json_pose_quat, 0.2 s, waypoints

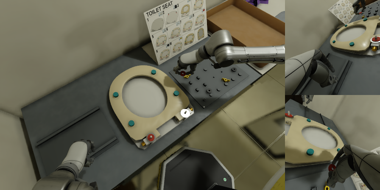R 559 -182 75, -1 1 -100, 65 76 0, 13, tips 16 31 122, 18 72 123, 7 49 68, -11 47 60. L 463 384 106, 0 0 -100, -87 50 0, 5, tips 16 -35 135, 17 -65 135, 7 -47 81, -11 -43 71. Base. Camera 295 226 711, 40 -22 -89, -56 -83 -4
{"right": {"position": [0.559, -0.182, 0.075], "rotation": [0.006, -0.349, -0.937, -0.003], "gripper": 0.013, "thumb": [0.016, 0.031, 0.122], "index": [0.018, 0.072, 0.123], "middle": [0.007, 0.049, 0.068], "ring": [-0.011, 0.047, 0.060]}, "left": {"position": [0.463, 0.384, 0.106], "rotation": [0.001, 0.499, -0.867, 0.000], "gripper": 0.005, "thumb": [0.016, -0.035, 0.135], "index": [0.017, -0.065, 0.135], "middle": [0.007, -0.047, 0.081], "ring": [-0.011, -0.043, 0.071]}, "base": [0.000, 0.000, 0.000]}

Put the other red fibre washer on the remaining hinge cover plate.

{"right": {"position": [0.518, -0.153, 0.082], "rotation": [0.019, -0.345, -0.939, -0.007], "gripper": 0.000, "thumb": [0.017, 0.042, 0.119], "index": [0.020, 0.060, 0.119], "middle": [0.007, 0.049, 0.069], "ring": [-0.011, 0.047, 0.061]}, "left": {"index": [0.017, -0.066, 0.135], "ring": [-0.011, -0.043, 0.072]}}
